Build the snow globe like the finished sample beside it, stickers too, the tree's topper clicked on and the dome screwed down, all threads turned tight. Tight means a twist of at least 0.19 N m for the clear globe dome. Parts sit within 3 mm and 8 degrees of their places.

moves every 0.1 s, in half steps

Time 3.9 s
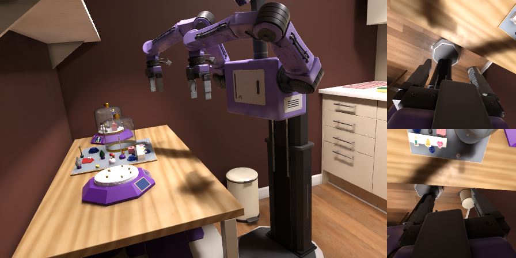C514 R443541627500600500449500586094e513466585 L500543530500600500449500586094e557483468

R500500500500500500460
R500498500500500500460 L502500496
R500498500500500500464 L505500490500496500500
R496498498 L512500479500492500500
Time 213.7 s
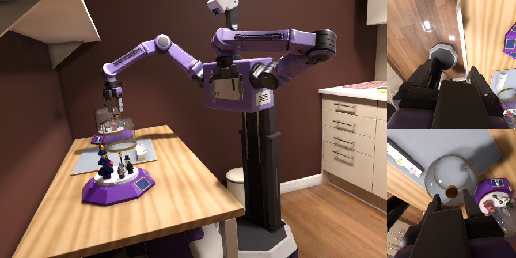C514 R381564630500600500406500535056e455479657 L526545515500600500401500512094e607504497

R502544502502500500500
R502536502
R502522500
R500512500
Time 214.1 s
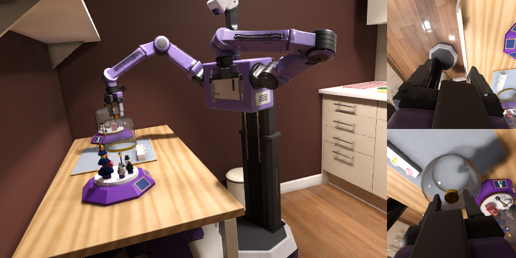C514 R382570631500600500406500535056e454480656 L526545515500600500401500512094e607504497

hold
hold
hold
R500500500500500500460
R500500500500500500460
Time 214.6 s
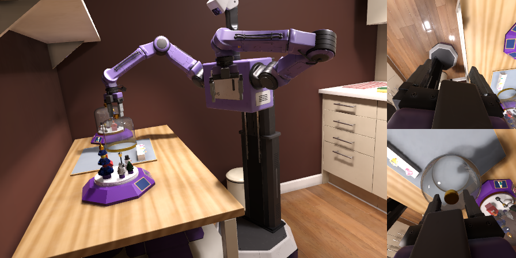C514 R382571631500600500406500535042e453481656 L526545515500600500401500512094e607504497

R500500500500500500460
R500500500500500500467
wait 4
R500498500
R500494500
R502482500
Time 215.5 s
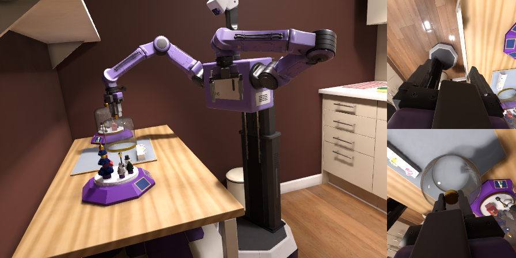C514 R382571631500600501406500535033e453481656 L526545515500600500401500512094e607504497

R502468500
R508446499
R514426497
R524406498
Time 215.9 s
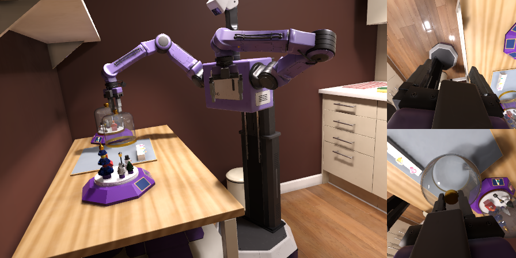C514 R383562630500600501406500535033e456478657 L526545515500600500401500512094e607504497

R532392499
R536382499
R540378498
R542376498
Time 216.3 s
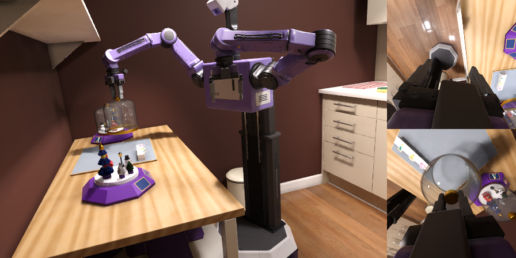C514 R388544630500600501406500535033e464471659 L526545515500600500401500512094e607504497

R542374498
R542374498
R542374498
R542378498
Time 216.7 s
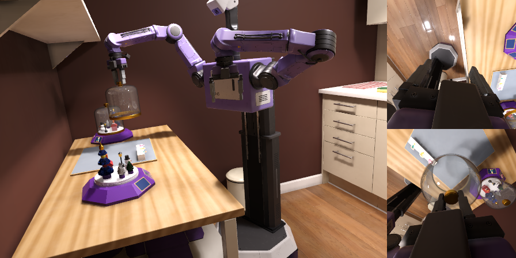C514 R395524630501600501406500535033e472466660 L526545515500600500401500512094e607504497

R540384498
R534400497
R526418496
R518444498
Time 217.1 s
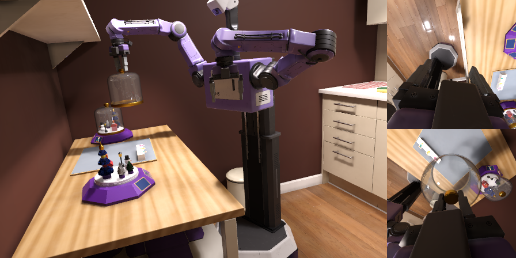C514 R401508629500600501406500535033e478463660 L526545515500600500401500512094e607504497

R510466499
hold
hold
hold
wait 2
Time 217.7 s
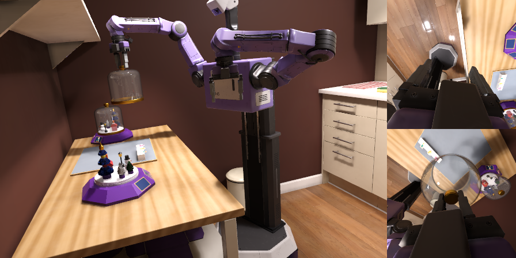C514 R401506629500600501406500535033e479463660 L526545515500600500401500512094e607504497

hold
B500500506
B499500516
B499500529
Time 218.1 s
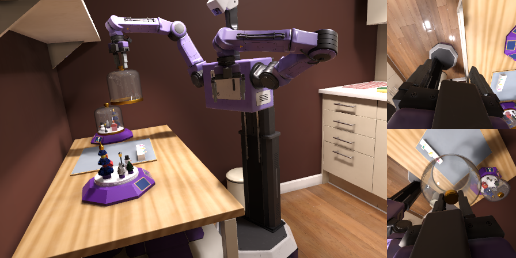C514 R401506625500600500405500532033e478463658 L529545514500600500400500509094e609504498

R504496496 L504500498 B498500539
B498500549
L504500498 B497500558
R502496498 B497500565
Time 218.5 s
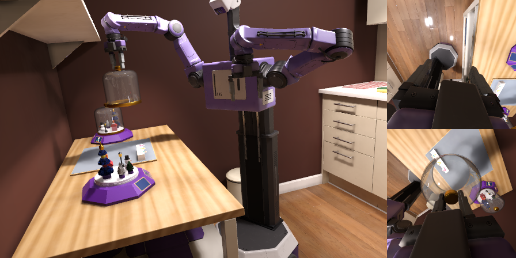C514 R403506601500600501401500517033e474463647 L547545511500600500400500494094e627504507

R502498498 L504500500 B497500571
B497500575
B497500578
B497500579
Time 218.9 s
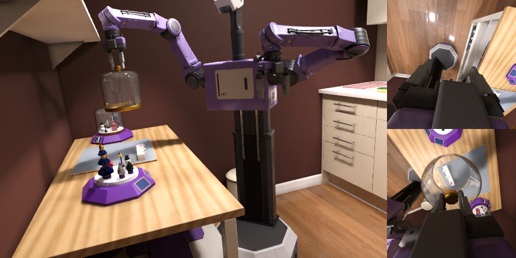C514 R413506566500600501400500494033e471463628 L573546512500600500404500471094e651504526

R502496500 B496500578
B496500575
R502496502498498500500 B497500571
B498500566
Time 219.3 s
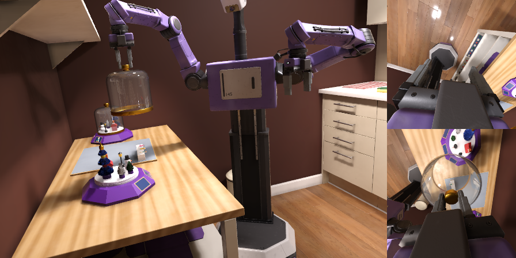C514 R427506540500600500403500475033e472463609 L595545518500600500412500453094e671504550

B497500558
R498498502500500500500 B497500549
B498500539
L498498502 B499500529
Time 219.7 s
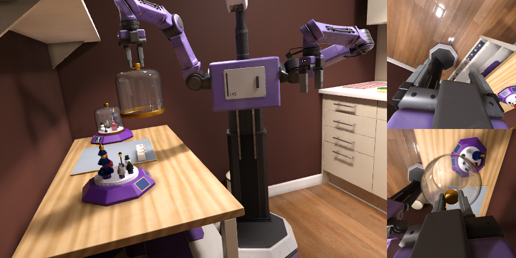C514 R443505520500600500409500458033e475463597 L612545526500600500421500439094e681504569

R498498504 B499500518
R496500504500502500500 L496500498
hold
hold
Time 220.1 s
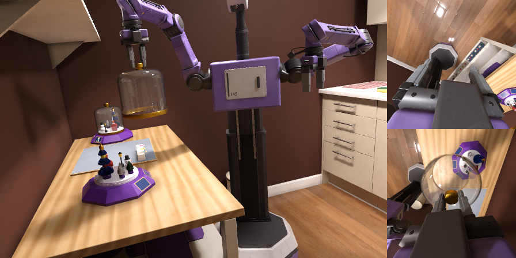C514 R444506518500600500410500457033e476463595 L613545527500600500422500437094e683504573

hold
R502496500
hold
hold
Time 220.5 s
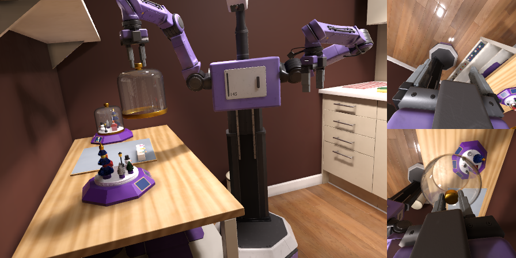C514 R444506518500600500409500457033e476463595 L613546527500600500422500437094e683504573

hold
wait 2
R500500498
R497506494498504504500
R491518487495506508500
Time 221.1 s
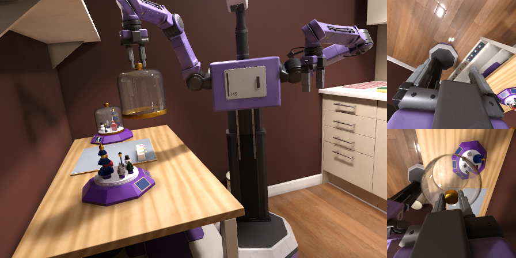C514 R444506518500600500409500457033e476463595 L613545527500600500422500437094e683504573

R486536477495512514500
R483554466492514517500
R479570462492516521500
R478576460492518521500
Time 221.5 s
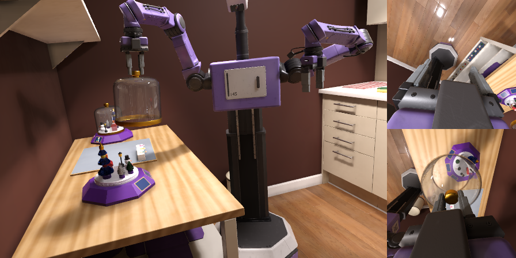C514 R441514513490599496407490465033e479463593 L613545527500600500422500437094e683504573

R481568466494516518500
R484554474495512514500
R491536485
R495518493497504506500
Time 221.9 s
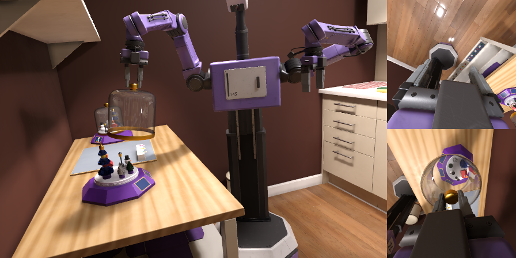C514 R439524508481598494406481472033e481464589 L613546527500600500422500437094e683504573

R498508500
hold
hold
hold
R500496500
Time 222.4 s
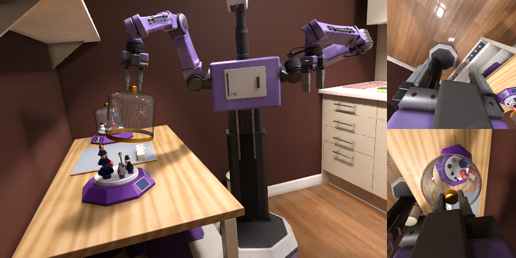C514 R438525508480598494406479473033e481464588 L613546527500600500422500437094e683504573

R498496500
R490496497
R480498496
R468498493502500502500
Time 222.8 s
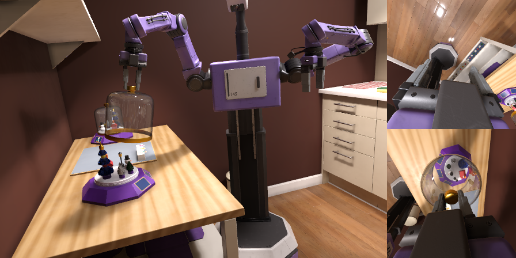C514 R437525507480598494406479473033e481464588 L613545527500600500422500437094e683504573

R461498490
R455500488502500500500
R453504486
R453512488502500498500
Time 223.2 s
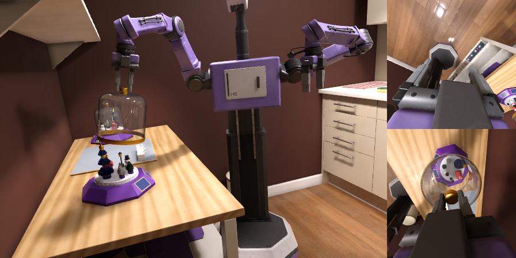C514 R429526505480598496406480472033e477467584 L613545527500600500422500437094e683504573

R455516488502500496500
R457524488503500494500
R459526488503500492500
R461530488503500490500
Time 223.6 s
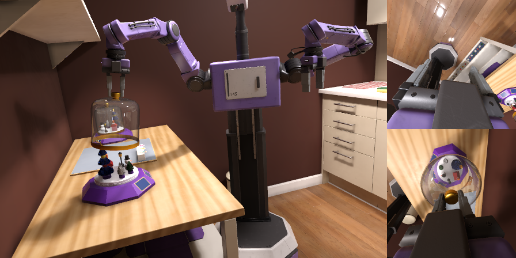C514 R423529503483599497405483472033e471472579 L613545527500600500422500437094e683504573

R461530490503500488500
R463530489503500486500
R463530491503500486500
R465532491503498486500
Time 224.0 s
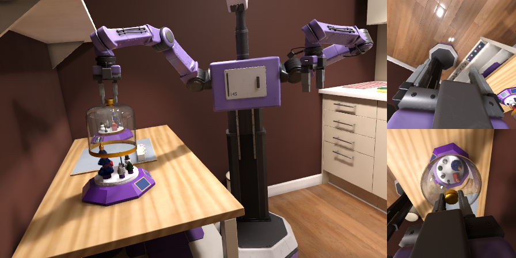C514 R416535501491600499404491472033e464479574 L613545527500600500422500437094e683504573

R468534493503494488500
R476534494503482490500
R484532497503470492500
R492526497503452494500
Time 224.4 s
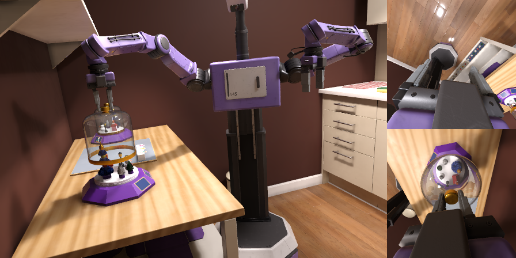C514 R412541500498600501408499461033e459486570 L613545527500600500422500437094e683504573

R496522500502440498500
R500520500500430498500
R500520502500426500500
R502518502500422500500
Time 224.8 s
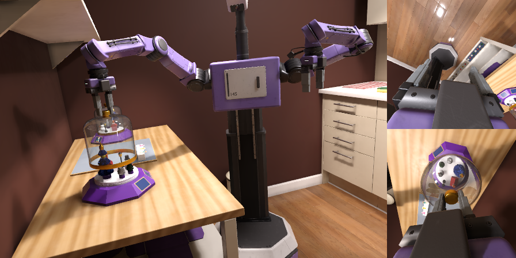C514 R411545500498600501430500429033e456488571 L613545527500600500422500437094e683504573

R502518502500422500500
R502516500500420500500
R502518500500422500500
R500520500500426500500
